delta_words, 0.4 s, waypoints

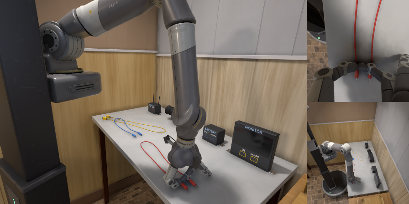R 109 454 516, -1 99 11, 84 -5 54, 0, tips 0 -13 158, 30 119 162, 0 8 161, -30 119 162. Base. Camera 462, 0 27 96, 100 -2 0

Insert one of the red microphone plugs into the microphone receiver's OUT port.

R left 2 up 42 away 5 ccw 1t500508496i500487509m500487493r500487508 B500500500
